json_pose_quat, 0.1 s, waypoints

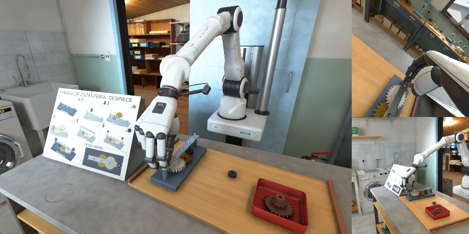R 716 -54 967, 0 1 -100, 100 9 0, 21, tips 21 47 176, 34 89 178, 9 89 178, -14 57 90, -30 56 81. Base. Camera 1104 210 1306, -80 -46 -38, -49 87 -2
{"arm": {"position": [0.716, -0.054, 0.967], "rotation": [0.002, -0.674, -0.739, -0.002], "gripper": 0.021, "thumb": [0.021, 0.047, 0.176], "index": [0.034, 0.089, 0.178], "middle": [0.009, 0.089, 0.178], "ring": [-0.014, 0.057, 0.090], "little": [-0.030, 0.056, 0.081]}, "base": [0.000, 0.000, 0.000]}

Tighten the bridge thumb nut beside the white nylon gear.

{"arm": {"rotation": [0.002, -0.727, -0.687, -0.002], "gripper": 0.006, "thumb": [0.022, 0.051, 0.175], "index": [0.033, 0.087, 0.177], "middle": [0.009, 0.086, 0.177], "ring": [-0.014, 0.057, 0.086], "little": [-0.029, 0.057, 0.077]}, "base": [0.000, 0.000, 0.001]}
